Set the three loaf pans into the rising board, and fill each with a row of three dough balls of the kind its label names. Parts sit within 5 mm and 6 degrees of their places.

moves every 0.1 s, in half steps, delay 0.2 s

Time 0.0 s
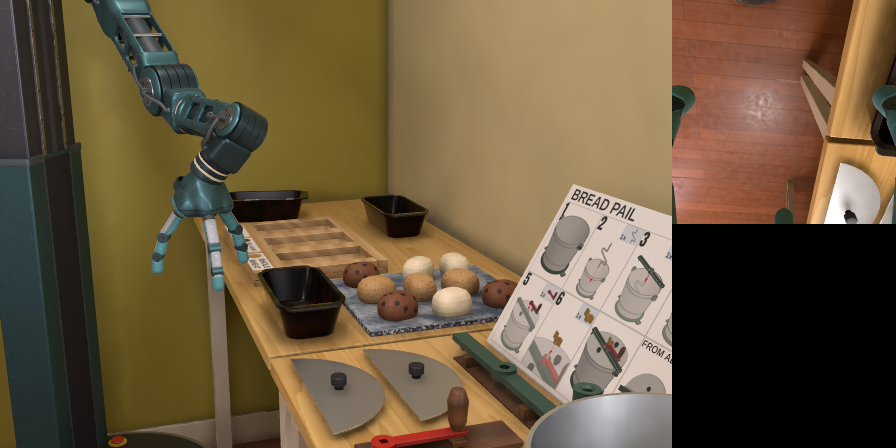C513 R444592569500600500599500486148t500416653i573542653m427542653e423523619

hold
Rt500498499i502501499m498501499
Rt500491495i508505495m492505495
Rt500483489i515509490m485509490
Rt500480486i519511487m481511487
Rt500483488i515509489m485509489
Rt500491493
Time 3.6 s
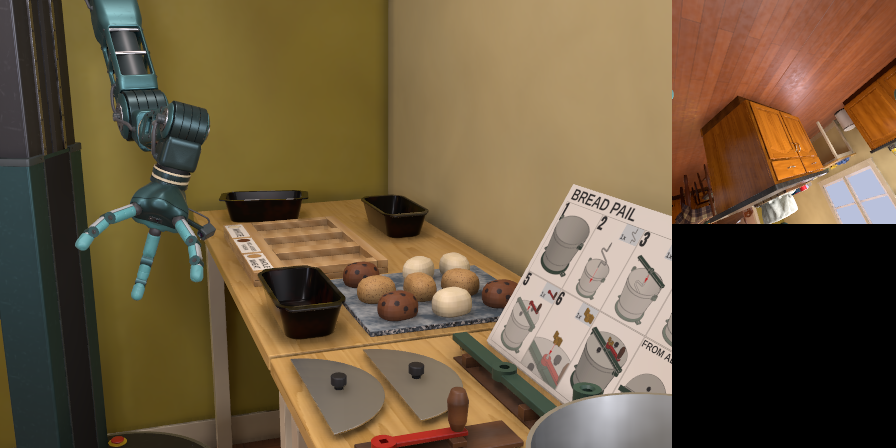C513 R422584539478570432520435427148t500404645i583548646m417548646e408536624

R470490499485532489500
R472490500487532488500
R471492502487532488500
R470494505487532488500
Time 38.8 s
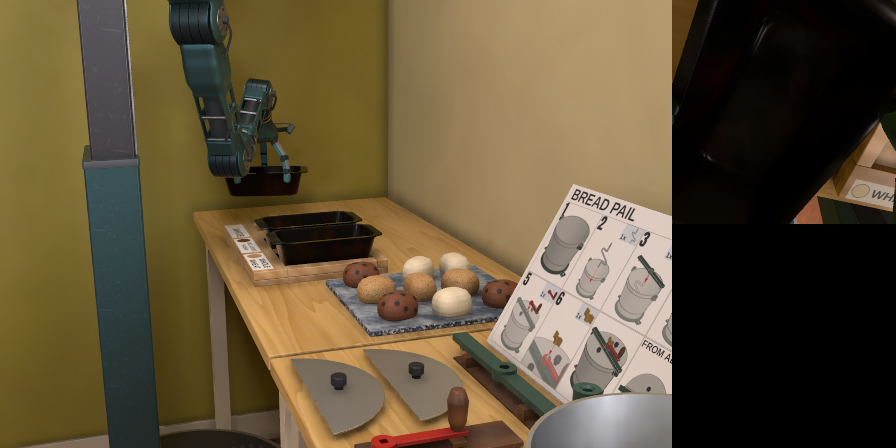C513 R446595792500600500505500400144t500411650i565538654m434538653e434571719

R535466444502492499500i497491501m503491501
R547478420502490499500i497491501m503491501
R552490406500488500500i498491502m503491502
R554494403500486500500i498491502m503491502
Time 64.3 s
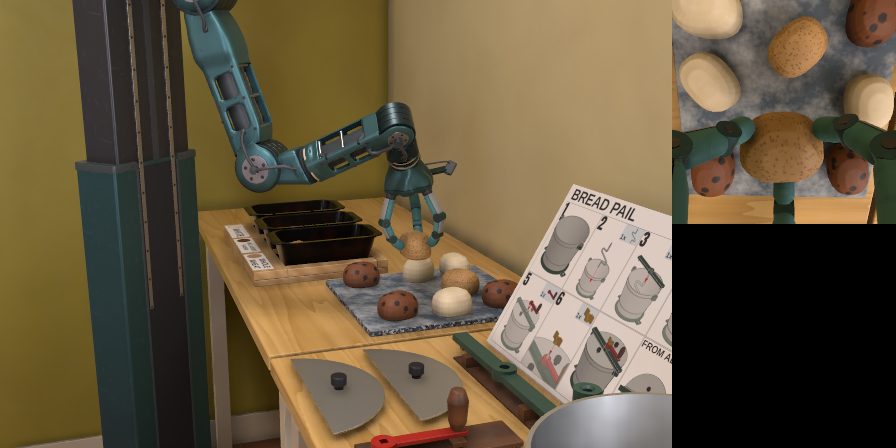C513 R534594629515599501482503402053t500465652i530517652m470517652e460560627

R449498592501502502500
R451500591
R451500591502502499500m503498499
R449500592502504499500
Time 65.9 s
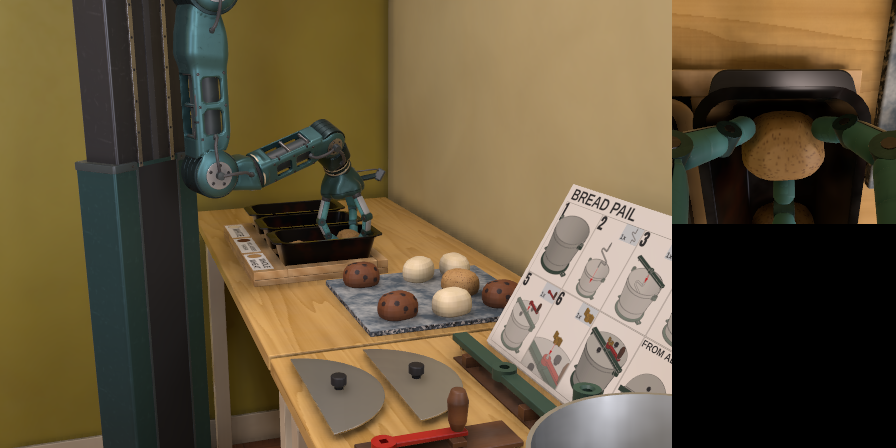C513 R504610683515599500477504403052t500465652i529517652m470517652e437563630

Rt500498500i502501500m498501500
Ri502501500m498501500
Ri502501500
Ri502501500
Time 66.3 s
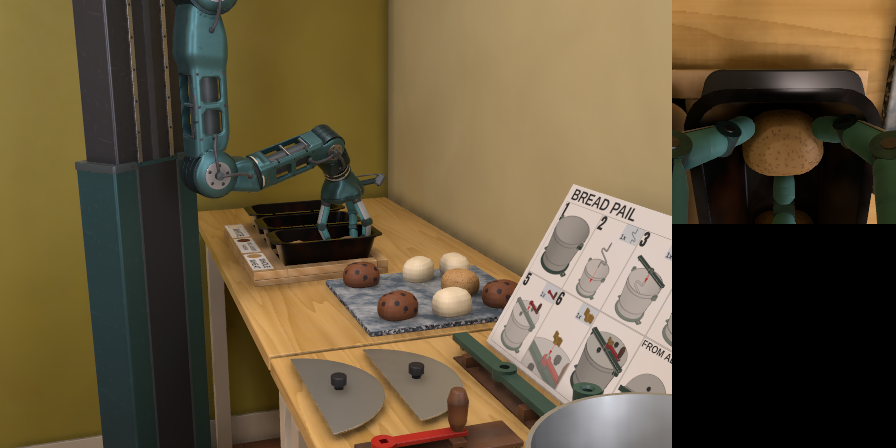C513 R504612683515599501477504403055t500464652i530517652m469518652e437563630

R500496500t500498500i503502500m498501500
R500480500i503502500
R503460497t500497500i504502500m497502500
R514446486t500493500i507504500m493504500
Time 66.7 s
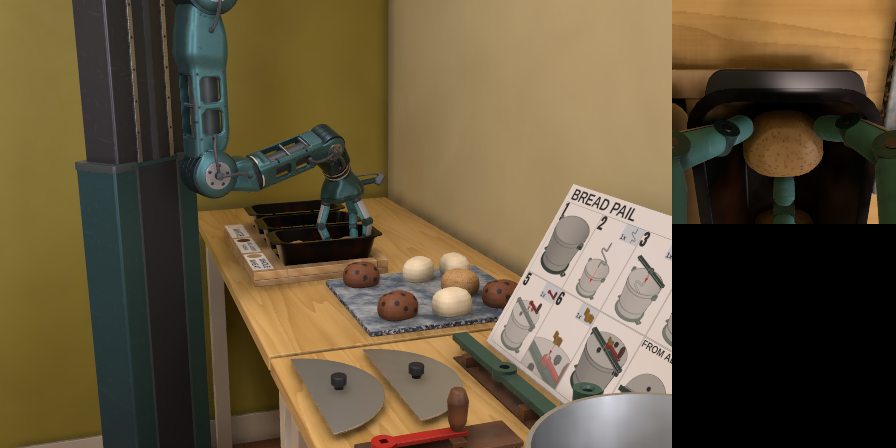C513 R504611683515599501477504403059t500462652i532519652m468519652e437563630

R528442472499498503500t500497500i502501500m497502500
R548458452499492503500t500493500i505503500m494503500
R568480432499486503500
R578494422497484503500t500496500
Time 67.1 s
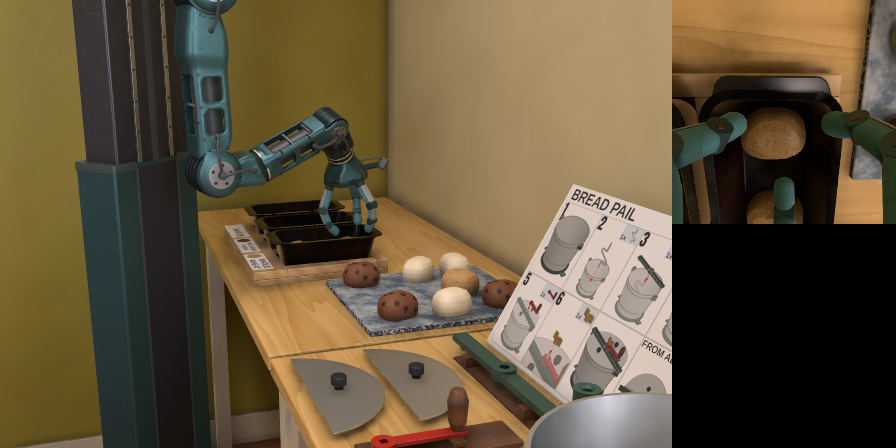C513 R510599677514599501480504402070t500456652i537522652m462522652e442563633

R579498421496484501500
R576500423496482501500
R576500423497482503500
R578500422497484503500
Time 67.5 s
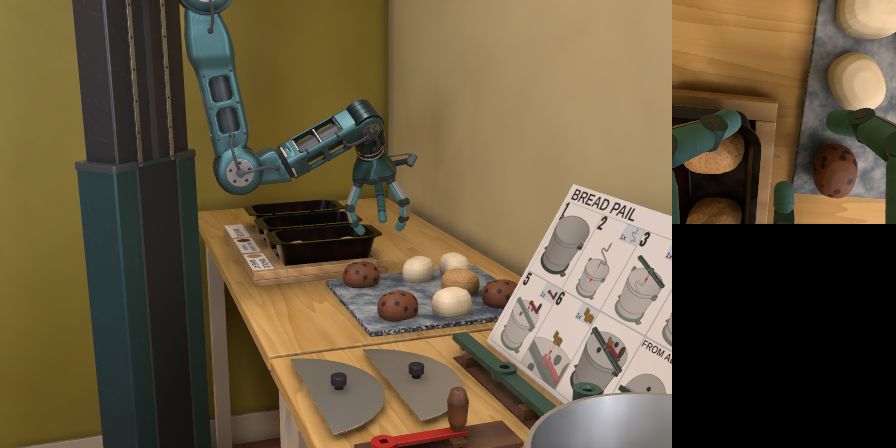C513 R527598660512599501493502400077t500453652i540523652m459523652e456561634

R576500425496482501500
R565500435497476499500
R553500446497470497500
R545500453495468493500
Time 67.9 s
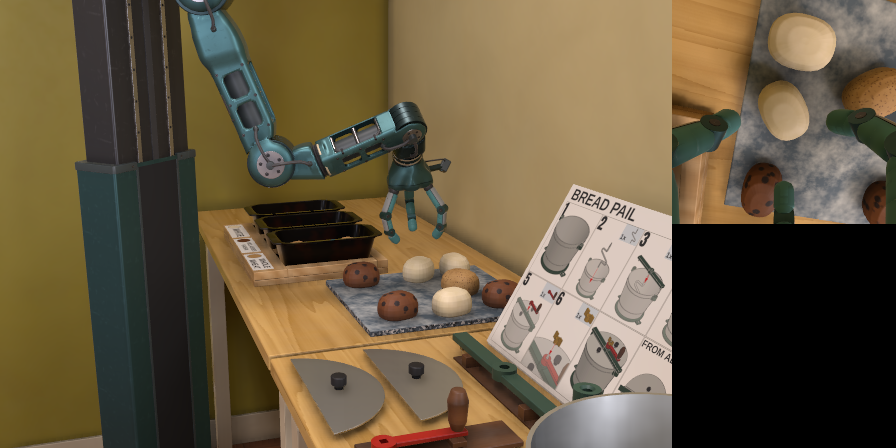C513 R543598644511599501508501400077t500453652i540523652m459523652e473556629

R538502460494466489500
R537506461493466488500
R537510461493466488500
R534516466495470498500
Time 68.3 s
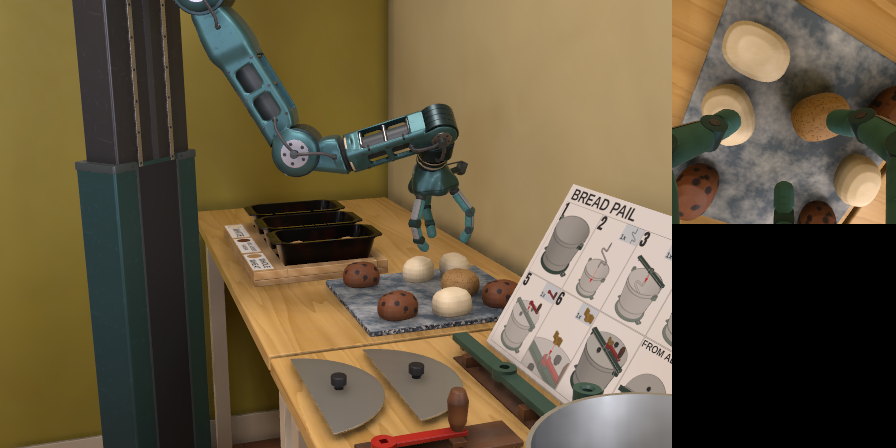C513 R551599636516599501529496404077t500453652i540523652m459523652e483551626

R531520474495476510500
R520518484497486516500
R508512493499492513500
R499506498498498507500
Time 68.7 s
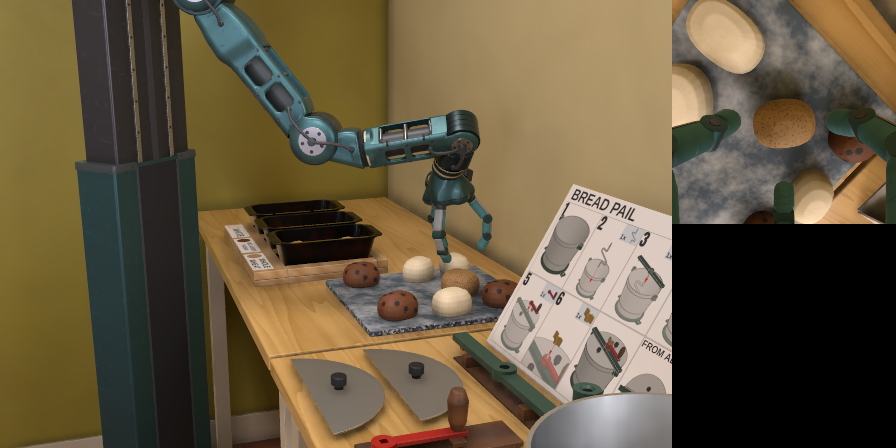C513 R558602629514599501548494413078t500453652i540523652m459523652e494542623

R498500501499500503500
hold
hold
R501522502
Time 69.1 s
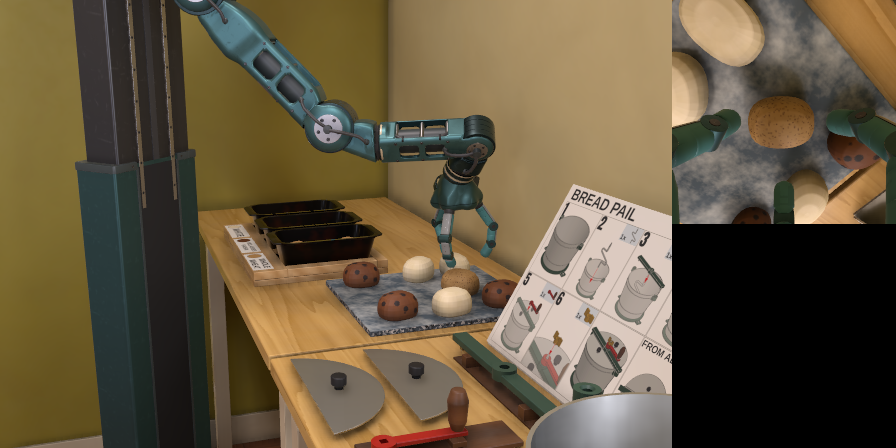C513 R558604628509600501550496414078t500453652i540523652m459523652e496540623

R503542501
R503544501
R502538499t500502500i499499500m501499500
R500532500t500503500i496498500m504498500
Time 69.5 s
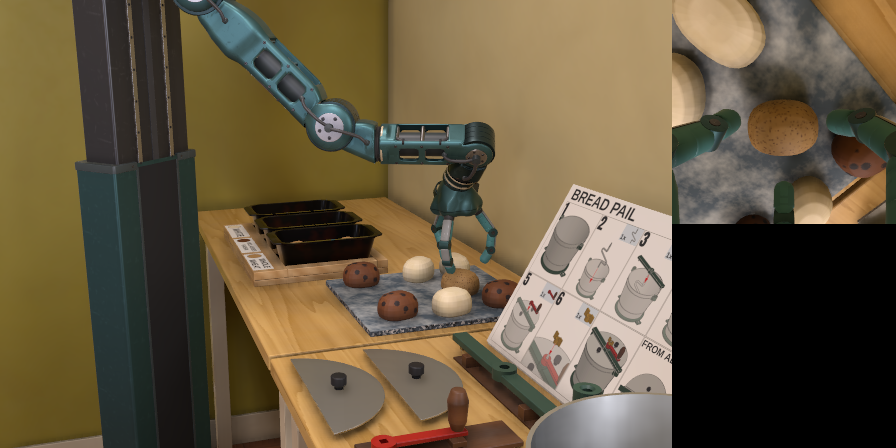C513 R558609628509600501550496414078t500453652i540523652m459523652e498539622

R500524500t500502500i499499500m501499500
R500512500t500503500i496498500m504498500
Rt500500501i501501500m499500500
Rt500499500
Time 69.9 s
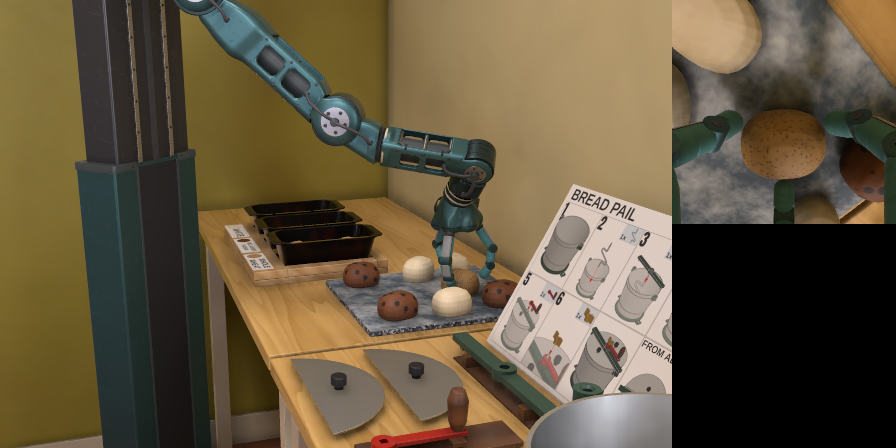C513 R558616628509600501550496414073t500455652i538522652m461522652e500537622

Rt500502500i498499500m502499500
Rt500509500i492495500m508495500
Rt500512500i490494500m510494500
Rt500502500i498499500m502499500
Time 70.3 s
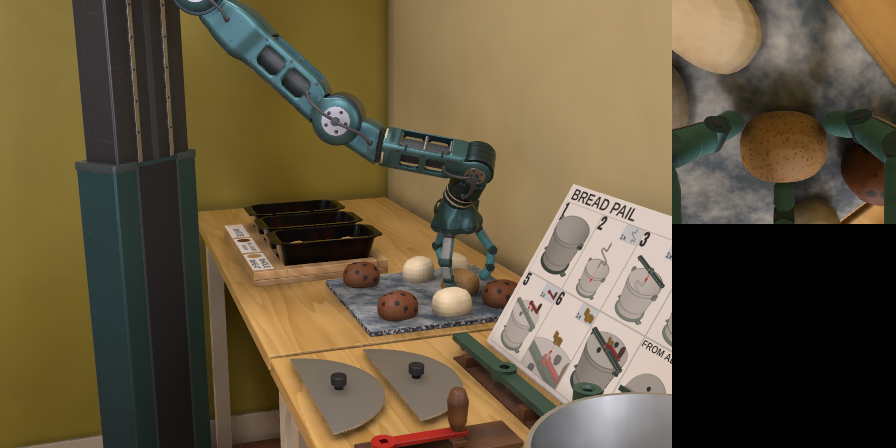C513 R558616628509600501550496414067t500458653i536521652m464521653e500537622

Rt500503499i495497499m505497499
Rt500504499i495497499
hold
R500492500
R500482500m504498499
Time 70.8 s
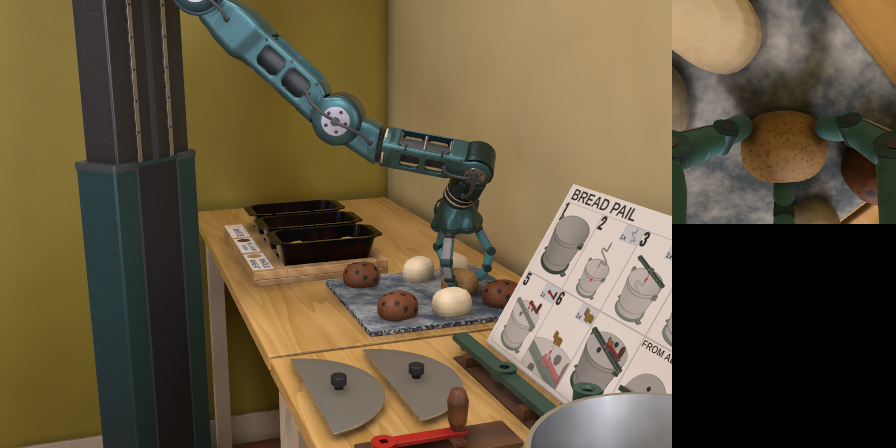C513 R558616628509600501550496414055t500464652i531518652m469518652e500537622

R498468501
R500458500
R500452500
R500456500m504498499
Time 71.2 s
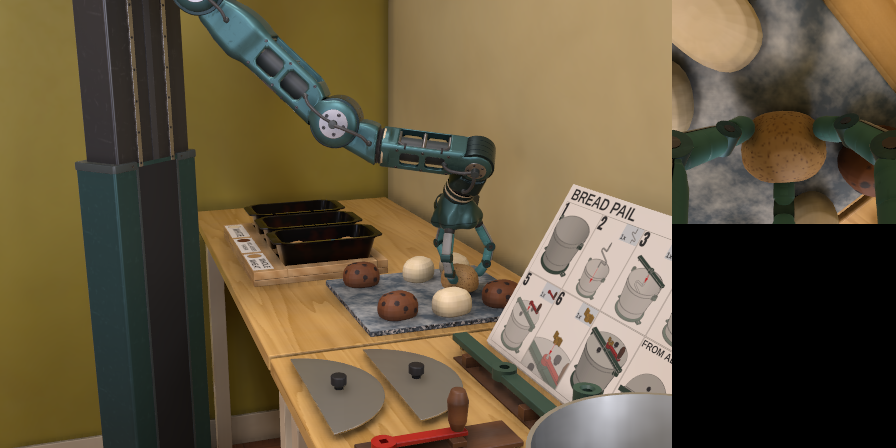C513 R558611628509600501550496414054t500465652i530518652m469518652e497539623

R499474498
hold
Rt500503499i497498499
hold
